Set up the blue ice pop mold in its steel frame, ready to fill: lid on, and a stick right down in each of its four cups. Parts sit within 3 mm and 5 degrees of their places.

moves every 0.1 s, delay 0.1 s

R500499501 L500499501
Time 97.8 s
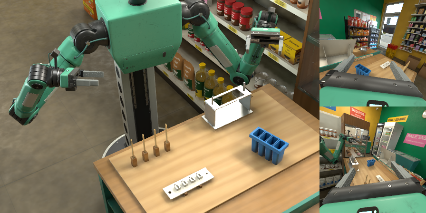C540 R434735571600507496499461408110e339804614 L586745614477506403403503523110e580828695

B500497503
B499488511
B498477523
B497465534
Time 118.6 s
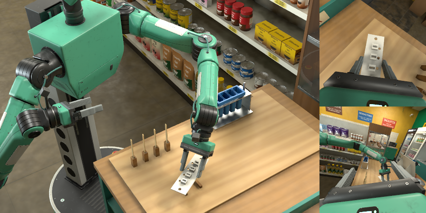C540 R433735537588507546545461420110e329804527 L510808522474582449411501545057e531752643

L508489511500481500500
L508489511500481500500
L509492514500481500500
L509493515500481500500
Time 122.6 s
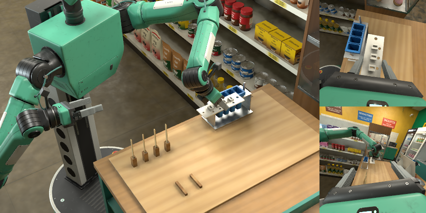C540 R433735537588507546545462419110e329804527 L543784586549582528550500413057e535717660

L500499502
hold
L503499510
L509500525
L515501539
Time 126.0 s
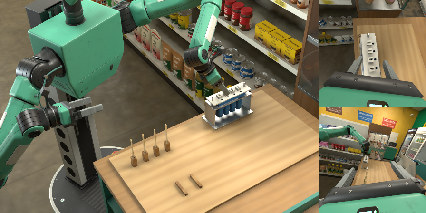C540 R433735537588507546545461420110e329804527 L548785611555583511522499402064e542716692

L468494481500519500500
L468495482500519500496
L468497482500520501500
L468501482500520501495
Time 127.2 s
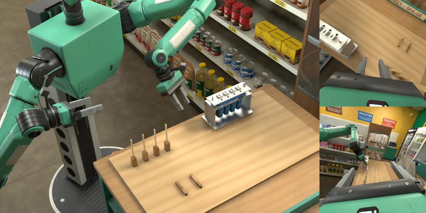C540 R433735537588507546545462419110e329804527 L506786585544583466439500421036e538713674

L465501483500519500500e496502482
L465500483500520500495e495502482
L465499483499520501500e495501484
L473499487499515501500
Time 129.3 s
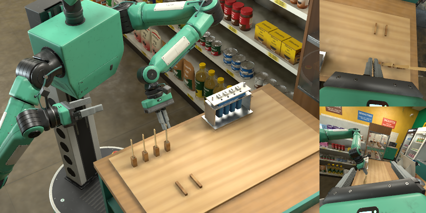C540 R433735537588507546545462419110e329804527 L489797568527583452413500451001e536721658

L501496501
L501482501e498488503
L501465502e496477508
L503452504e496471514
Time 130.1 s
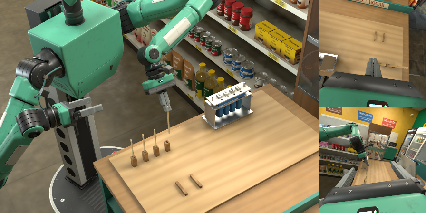C540 R433735537588506546545462419110e329804527 L495771571527583452413500451001e536707674

L540470528e508498551
L541476529e507503551
L543481530e506508551
L545487532e505512551
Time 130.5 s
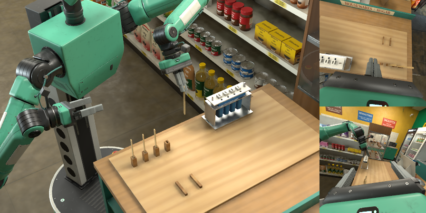C540 R433735537588507546545461420110e329804527 L510760582527583452413499451001e538706691

L546492533e503515549
L546495533e501517547
L546496533e499519544
L546496533e496516541
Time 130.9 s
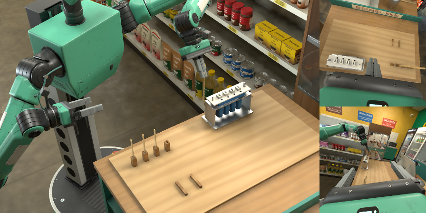C540 R433735537588507546545461420110e329804527 L530756596527583451413500451001e539712712

L546497532
L545497532
L545499532500500500500
L543508531
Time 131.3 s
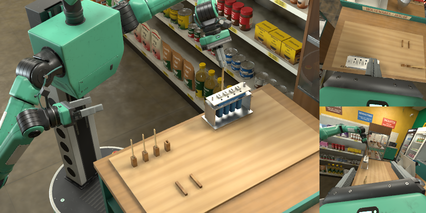C540 R433735537588507546545461420110e329804527 L550755610527583452413500451001e537720729

L539516528e494515522
L523513517
L507504506
hold
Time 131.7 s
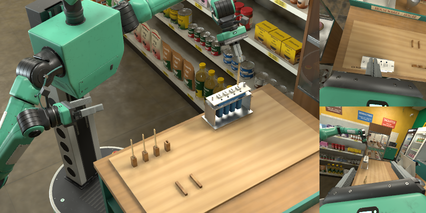C540 R434734537588507546545461420110e329804527 L566760621527583451413500451001e534726739

hold
hold
hold
hold
L498499500
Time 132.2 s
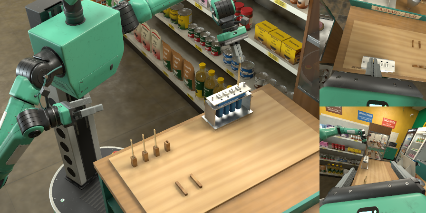C540 R433735537588507546545461420110e329804527 L565760621527583452413500450001e534726739

hold
hold
hold
L501502500
L501506500
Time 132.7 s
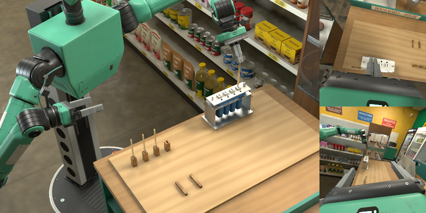C540 R433735537588507546545461420110e329804527 L565760621528583452413500450001e534726739

L501508500
L500510501
L499518501
L499526501
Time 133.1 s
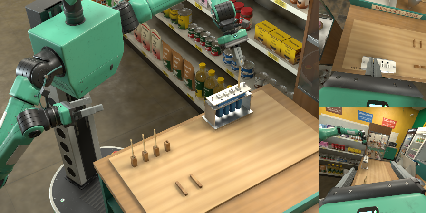C540 R433735537588507546545462420110e329804527 L566764620527583452413500450001e534727739

L499534501
L499539501e502510499
L499536501e502508498
L499527501e501505500
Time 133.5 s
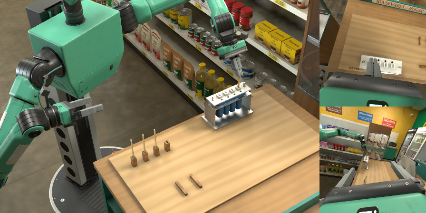C540 R433735537588507546545461420110e329804527 L566778621527583452413500450001e535732739

L499518501e501504500
L499512501
L499506500
hold
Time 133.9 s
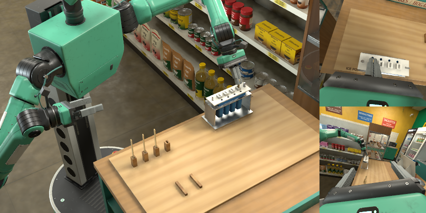C540 R433734537588507546545461420110e329804527 L566788621528583452413500450001e535734739

hold
hold
L499501501500500500513
hold
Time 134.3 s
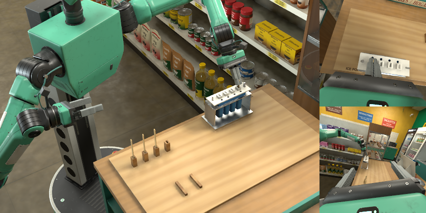C540 R433735537588507546545461420110e329804527 L566788621528583452413500450002e535734739

hold
hold
L497491504
L494477511
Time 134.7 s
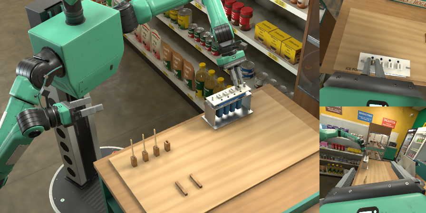C540 R433735537588507546545461420110e329804527 L566788621528583452413500450014e535734739

L484471508
L469477497
L459488483500500500503
L455498475e510488474
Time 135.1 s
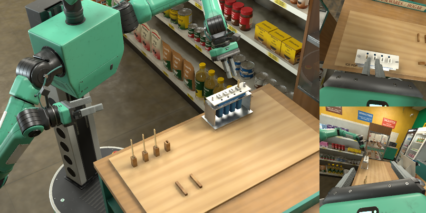C540 R433734538588507546545461420110e329804527 L556778621528583451413500450014e534732742

L453503471e512486467
L453504471
L453504471
L453504471
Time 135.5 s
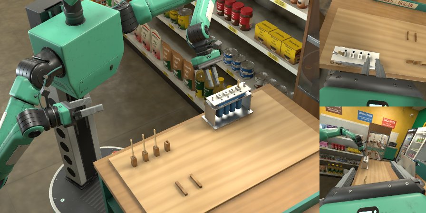C540 R433735537588507546545461420110e329804526 L534780607528583452413500450017e540726724

L453504471500500500504e509488448
L453504471e506488445
L453504471499500500504e503490443
L453504471e500493441
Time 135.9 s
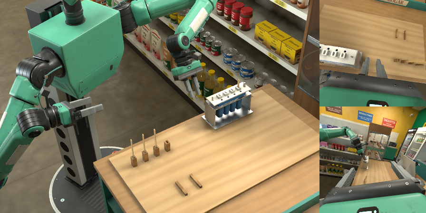C540 R433735537588507546545462419110e329804527 L514782593528583452413500450022e543722701

L454504471e497494440
L454504471e492496438
L453504471500500500503e488497437
L453504472e484499438
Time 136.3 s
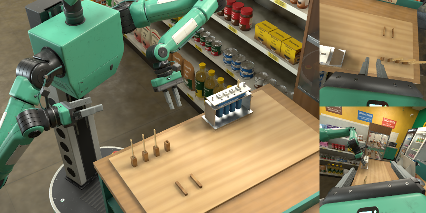C540 R433735537588507546545462419110e329804527 L497784582528583451413500450025e542719681

L454504472e481500441
L454504472e477500443
L464503479e480501457
L483501491e490500481
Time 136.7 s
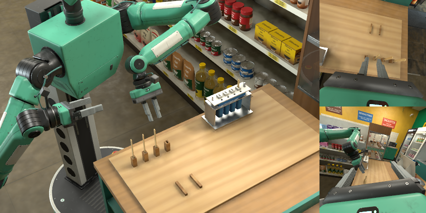C540 R433735537588507546545462419110e329804527 L475786568528583452413500450025e531719650

L497499500e499502497
Le501501501
hold
L501504498500500500496
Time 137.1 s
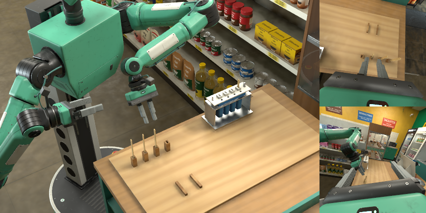C540 R433735537588507546545461420110e329804527 L475786568527583451413499450025e531719649

L504513493
L507519490499500500495
L508519489
L506516492
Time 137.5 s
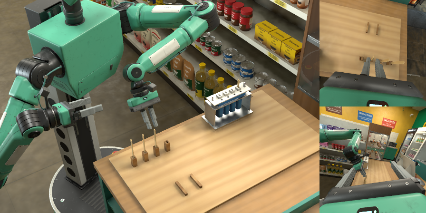C540 R433735537588507546545462419110e329804527 L477792564528583451413499450015e531722648

L503511495
L501505498500500500500
hold
hold
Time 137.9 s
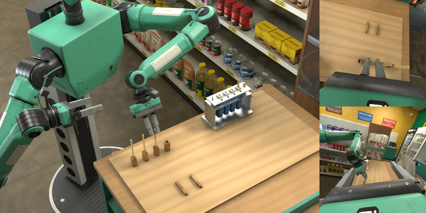C540 R433735537588507546545462419110e329804527 L478797561527583451413499450015e531726646

L500499502500500500484
hold
hold
hold
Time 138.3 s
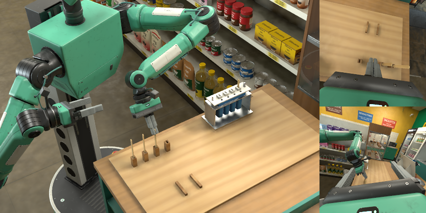C540 R433735537588507546545462419110e329804527 L478797561527583451413499450001e531726646

L500497501
L500484501e499488503
L501468502e498480506
L502456503e499475511
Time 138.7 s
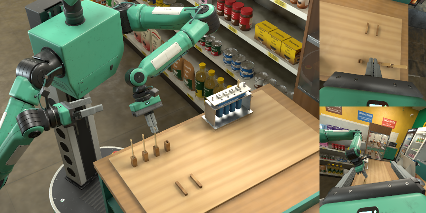C540 R433735537588507546545462419110e329804527 L478792561527583451413499450001e531724647

L506453506e501475516
L518461514e508481528
L531472522e515489541
L539481528e518497548
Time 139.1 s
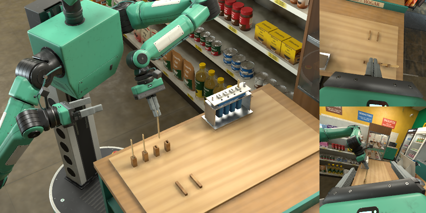C540 R433735537588506546545462419110e329804527 L484775565527583451413499450001e532714655

L542484529e517501551
L541486529e515502552
L541485529e511503551
L540483529e508503551
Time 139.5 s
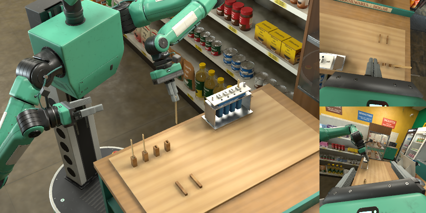C540 R433735537588507546545462420110e329804527 L501768577527583451413499450001e539714677

L541483529e505505550
L541482529e503506548
L541482529e500505546
L541484529500500500500
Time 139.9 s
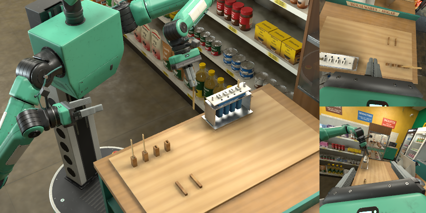C540 R433734537588507546545462419110e329804527 L519761589527583451413499450001e541715699

L541487529
L542489529
L542493529
L542496530e493510534
